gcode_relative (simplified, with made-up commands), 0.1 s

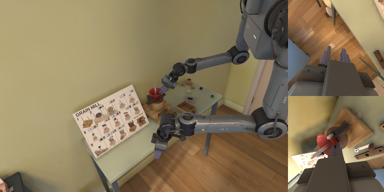R 498 -214 180, 56 8 -83, -82 -12 -56, 4. L 435 270 167, 26 2 -97, 6 -100 0, 34. Base. Camera 300 790 908, 25 -77 -59, -96 -25 -9

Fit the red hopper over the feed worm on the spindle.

T1 G91 G1 X0.0 Y0.0 Z-2.3 A0.0 B0.0 C0.0 S0.2
